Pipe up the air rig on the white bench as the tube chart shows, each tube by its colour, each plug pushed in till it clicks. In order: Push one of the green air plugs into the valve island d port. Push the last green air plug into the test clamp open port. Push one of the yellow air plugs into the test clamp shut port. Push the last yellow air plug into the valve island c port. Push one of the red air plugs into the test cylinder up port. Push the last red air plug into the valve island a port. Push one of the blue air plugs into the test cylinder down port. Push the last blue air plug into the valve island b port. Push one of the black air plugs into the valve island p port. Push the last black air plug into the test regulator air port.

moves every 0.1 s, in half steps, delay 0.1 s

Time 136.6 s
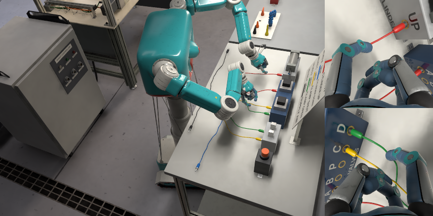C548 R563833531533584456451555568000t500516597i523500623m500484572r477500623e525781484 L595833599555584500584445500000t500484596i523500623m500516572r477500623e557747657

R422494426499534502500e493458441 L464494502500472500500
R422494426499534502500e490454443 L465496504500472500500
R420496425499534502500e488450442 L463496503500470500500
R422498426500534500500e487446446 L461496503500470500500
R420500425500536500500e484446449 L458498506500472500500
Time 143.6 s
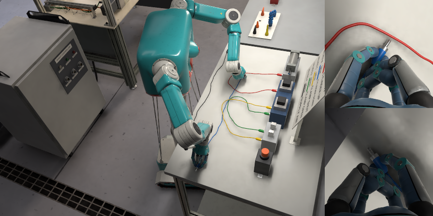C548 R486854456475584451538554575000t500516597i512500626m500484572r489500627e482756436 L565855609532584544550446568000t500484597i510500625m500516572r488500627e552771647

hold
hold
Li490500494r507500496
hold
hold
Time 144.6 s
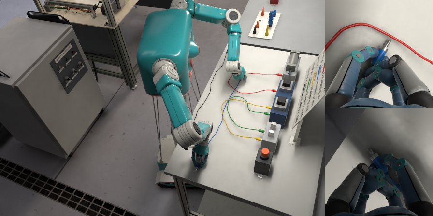C548 R486854456475584451538554575000t500516597i511500626m500484572r489500627e482756436 L565855610532584544550446568000t500484597i510500624m500516572r487500626e552771647

hold
Ri490500494r507500496
hold
hold
Rr508500496
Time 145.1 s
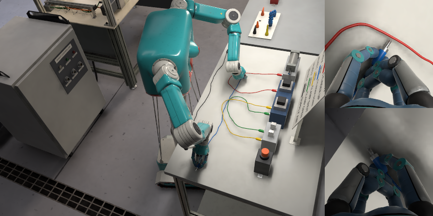C548 R486854456475584451538554575000t500516597i511500625m500483572r489500626e482756436 L565855610532584544550446568000t500484597i509500624m500516572r487500626e552771647

hold
Ri491500495
hold
hold
hold
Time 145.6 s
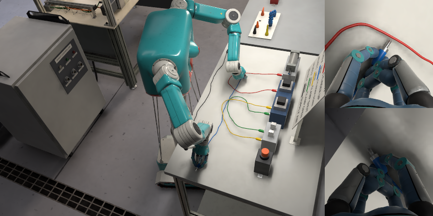C548 R486855456475584451538554575000t500516597i511500625m500484572r489500626e482756436 L565855610532584544550446568000t500484597i509500624m500516572r487500626e552771647

R498486501 L499490502
R501470502 L499478502500502500500
R517454513500494500500 L504462501500504500500
R534444525500486500500i491500495r508500496 L510450503500508500500
R553440539500480500500 L522442505500516500500i491500495r507500496
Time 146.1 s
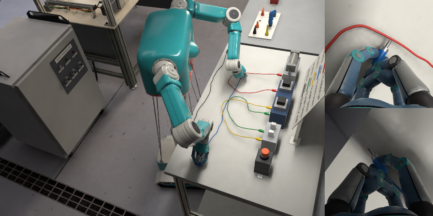C548 R489848458477584451536554576000t500516597i511500624m500483572r488500626e483752436 L566850610533584543551446566000t500484597i509500624m500516572r487500626e554767649

R565442549498476499500 L530438505500524500500
R570452559498470499500r508500496 L534446506500528500500
R569464567500468500500 L534458506501528498500i492500495r508500496
R565476574500466500500 L536472507502528499500
R564484578500464500500 L536478507502528501500
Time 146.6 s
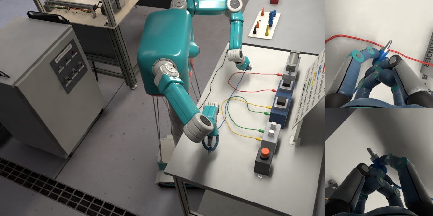C548 R507836473490584447515554583000t500516597i510500624m500484572r488500626e499754443 L575837611543584534565445553000t500484597i508500623m500516572r485500625e556755656

R564490578500464500500e581520556 L536484507500528500500e502470521
R566490577500466500500 L535486509500530500500
R568492573498466499500 L535490509500530500500
R570494574501466498500 L536492507500528500500
R572494572501466498500 L536494507500528500500
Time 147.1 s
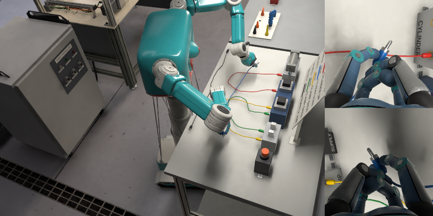C548 R526834494508584446487555583000t500516597i510500624m500483571r488500626e519758459 L585834613550584522577445533000t500484597i508500622m500516572r485500625e556749662

R572494572500466500500 L536496507500530500500
R572496572500466500500 L535496509500530500500
R570496572501466498500 L535496509500528500500
R571498570501466498500 L533498508498528499500
R571498570500466500500 L530500511498528499500
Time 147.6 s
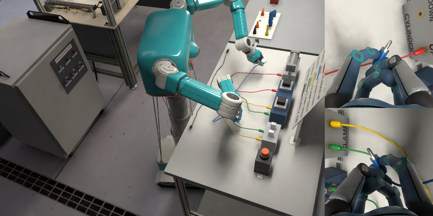C548 R546834513525584452462554575000t500516597i510500624m500484572r488500626e530758476 L595834614554584508583446511000t500484597i508500622m500516572r485500625e555746668

R569500575500466500500 L529502515500530500500
R564502578501468498500 L529504515500530500500
R558504583501470498500 L529504513500528500500
R553506585500470500500e520502571 L529508513500528500500
R553508585500470500500e516500570 L531510509500530500500
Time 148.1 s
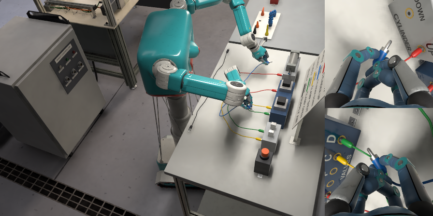C548 R565836535538584461441554560000t500516597i510500624m500483571r488500626e537759494 L604836618554584493583446488000t500484597i508500622m500516572r485500625e553745673

R555510581501472498500 L533512510500528500500
R560512571501470498500 L533512508500526500500
R567514554500468500500 L532510504500524500500
R565514533500472500500 L530508497500520500500
R555512517501476498500 L530508492500516500500
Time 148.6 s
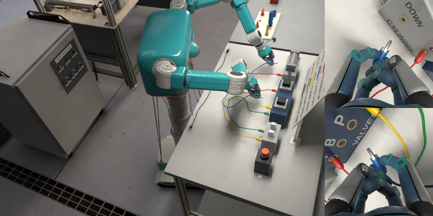C548 R582840554547584473427554541000t500516597i510500624m500484572r488500626e538761508 L613841619550584479578446468000t500484597i508500622m500516572r485500625e554745671

R539508508502482499500 L525506493501512498500
R526506504502488501500 L516504495
R512500502500494500500 L507500498500502500500
hold
hold
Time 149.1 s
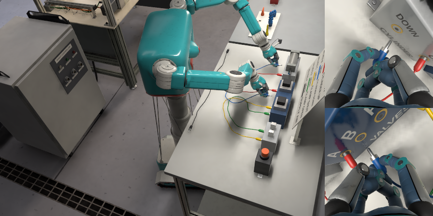C548 R590842556550584479422554532000t500516597i510500624m500483571r488500626e538762509 L618842618549584476575446462000t500484597i508500622m500516572r485500625e555745666

hold
hold
hold
hold
R496498499
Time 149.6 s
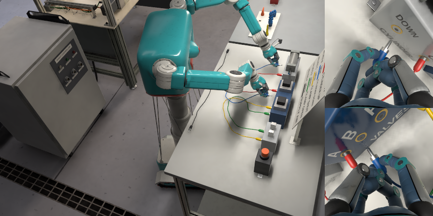C548 R590842556550584479423554532000t500516597i510500624m500484572r488500626e538762509 L618842618549584476575446462000t500484597i508500622m500516572r485500625e555745666

hold
hold
hold
R505496497501500502500 L504498501501504502500
R512494493503498505500 L513494500503506505500e507482464
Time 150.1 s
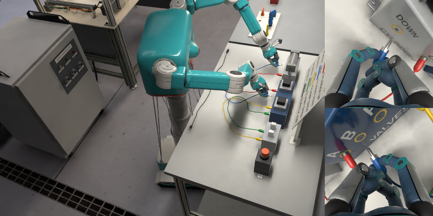C548 R590843555550584479422554532000t500516597i510500624m500483571r488500626e538762509 L618843618548584476575446462000t500483597i508500622m500516572r485500625e556745665

R516492490 L520492496503506505500e506492468
R516494488503498503500 L521492494503506505500e503508482
R512496493501498502500 L513496498e502514492
R509496497 L509496497499502502500
R507496496 L508498494500502500500
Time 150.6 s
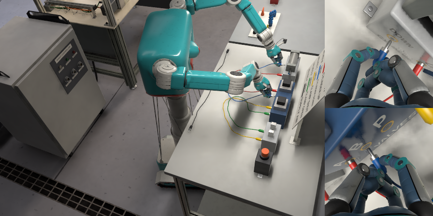C548 R594842553548586482420551532000t500516597i510500624m500484572r488500626e538762507 L623842617544587475575450458000t500484597i508500622m500516572r485500625e556746660

R510496495 L509496497
R510496495 L508496494
R507498496 L507496496
R506498495500500500500
hold
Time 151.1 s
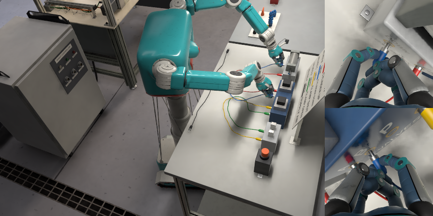C548 R597842552547586482420551532000t500516597i510500623m500483571r487500626e538762508 L625842616543587475575450457000t500483597i507500622m500516572r485500625e556748660

R503496497
hold
Li507500500r498500500
Li508500500r496500500
Li508500500r495500500
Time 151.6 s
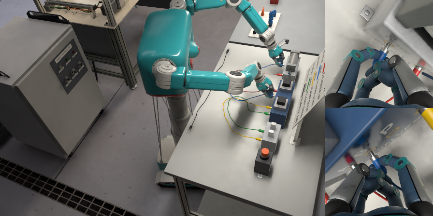C548 R597842552547586482420551532000t500516597i510500623m500484572r487500626e538762508 L625842616543587475575450457000t500484597i509500622m500516572r484500625e556748660

Li508500499r497500500
Li508500500r499500499
Li506500501
Li503500502r499500498
hold
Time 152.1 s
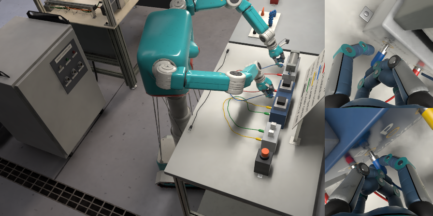C548 R597842552547586482420551532000t500516597i510500623m500483571r487500626e538762507 L625842616543586475575450457000t500483597i520500622m500516572r481500624e556748660

hold
L500496500
hold
hold
Ri506500500r496500500
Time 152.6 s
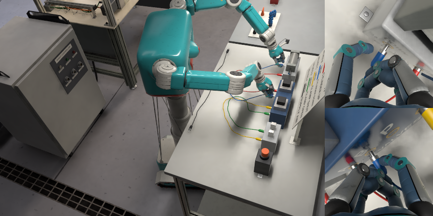C548 R597842552547586482420551532000t500516597i510500623m500484572r487500626e538762507 L626842616543586475575450457000t500484597i520500623m500516572r480500623e556749660

Ri508500500r493500501
Ri508500500r490500501
Ri508500499r494500500
Ri506500500r498500498
Ri503500500
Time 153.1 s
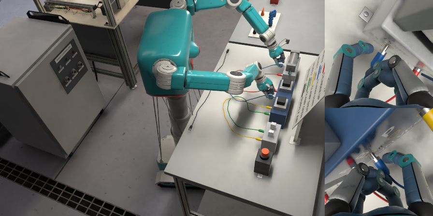C548 R597842552547586482420551532000t500516597i518500622m500483571r479500626e538762507 L626842616543587475575450457000t500483597i520500623m500516572r480500623e556748660

Ri501500501r501500498
hold
Rr500500499
hold
hold
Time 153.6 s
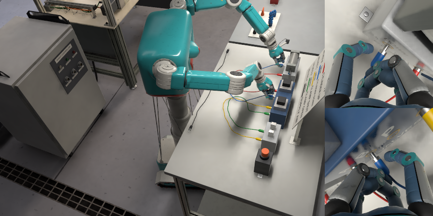C548 R597842552547586482420551532000t500516597i520500623m500484572r481500624e538762507 L626842616543587475575450457000t500484597i520500623m500516572r480500623e556748660

R488500507499502498500 L486500504499494498500e499490504
R475502513497506495500 L472504508497490495500e499484510
R468504515497508495500 L465504510497490495500e499490518
R471504514497506495500 L469504507497490495500e494508532
R483500507 L482500505497492495500e493510529
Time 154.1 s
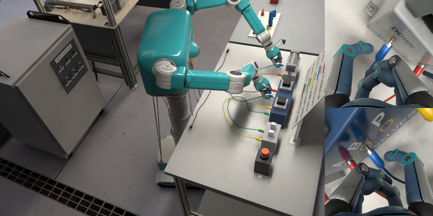C548 R593843554549584478423554534000t500516597i520500623m500483571r481500623e538763510 L621843617548585477576447463000t500483597i520500623m500516571r480500623e556747664

R493498502 Le496504513
R496498499500502500500
hold
hold
Li491500500r508500500
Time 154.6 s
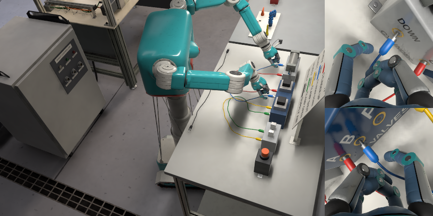C548 R591843555549584477424554535000t500516597i520500623m500484572r481500623e538763510 L619843618550584477576445465000t500484597i520500623m500516572r480500623e555747666

Li492500501
Li492500500r509500500
Li489500498r510500498
Li490500497r510500497
hold
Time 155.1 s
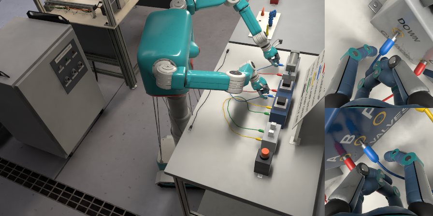C548 R591843555549584477424554535000t500516597i520500623m500483571r481500623e538763510 L619843618550584477576445465000t500483597i509500623m500516571r491500623e555747666

hold
Lr503500499
Rm500499507
hold
hold
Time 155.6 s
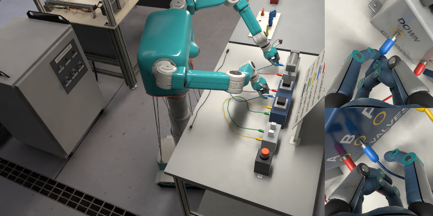C548 R591843555549584477424554535000t500516597i520500623m500484572r481500623e538763510 L619843618550584477576445465000t500484597i507500622m500516572r494500622e555747666

Ri492500501r509500500
hold
Ri491500500r509500500
Ri488500497r511500497
hold
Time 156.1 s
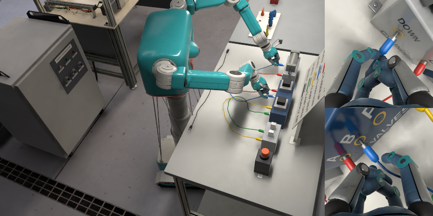C548 R591843555549584477424554535000t500516597i513500624m500483571r489500624e538763510 L619843618550584477576445465000t500483597i507500622m500516572r494500622e555747666

Ri493500497
hold
hold
hold
hold
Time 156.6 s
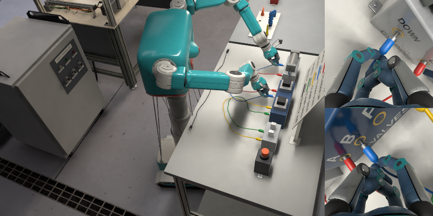C548 R591843555549584477424554535000t500516597i507500623m500484572r493500622e538763510 L619843618550584477576445465000t500484597i507500622m500516572r494500622e555747666

R500496500 L501494498
R504494499 L503494497
R509494497 L507494496r504500498
R513494491i495500498 L514494494i494500497r506500497
R518496489i492500496r506500497 L519494491i492500496r508500495
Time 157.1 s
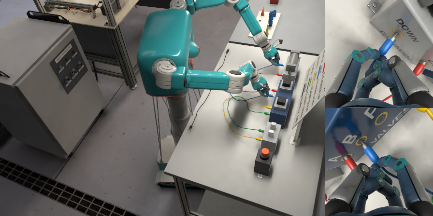C548 R592843555549584477424554535000t500516597i508500623m500484572r494500622e538763510 L620843617549584477576446465000t500483597i507500622m500516572r494500622e556747664

R522496488i489500494r508500496 L522494490i489500494r511500494
R525496487i486500492r510500495 L527492487i487500493r513500493
R531498482i485500491r513500493 L532492485i486500493r514500492e503514482
R534498479r514500493 L535492481r515500491e500520492
R531498482i484500490r514500492 L532496483
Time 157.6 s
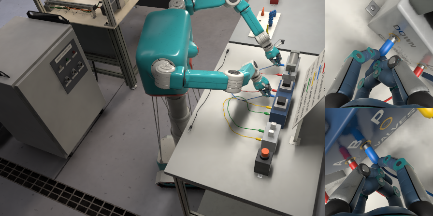C548 R594843554549585478423553535000t500516597i507500623m500484572r494500622e538763510 L622843616548585478577447465000t500484597i506500622m500516572r493500622e556749661

R533498481
R531498480
R526498483 L527496485i496500497r506500497
R521498486 L522496488i494500496r508500496
R514498490 L515494492i492500495r511500494
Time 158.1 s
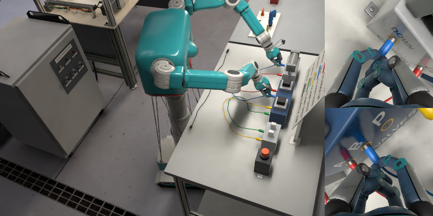C548 R594842554549585478423553535000t500516597i508500623m500484572r494500622e538763510 L622843616548585478577447465000t500483597i506500622m500516572r493500622e556749661

R507498492 L507494496i489500494r513500493
R502498494 L502494499i487500493
R499498498i493500497r503500498 L500494500i487500494r514500493
Ri491500495r505500497 L500496500
Ri487500493r507500495 L500496500i496500499r503500498
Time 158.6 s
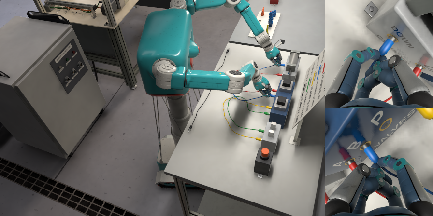C548 R594843554549584477424554535000t500516597i507500623m500484572r494500622e538763510 L622843616549584477576446465000t500484597i506500622m500516572r494500623e556748664

Ri485500491r509500494 Li495500497r505500496
Ri484500490r512500493 Li493500495r506500495
R501496498i484500489r514500492 Li507500500r492500500
Li508500500r492500500
Ri484500489 Li508500500r492500500
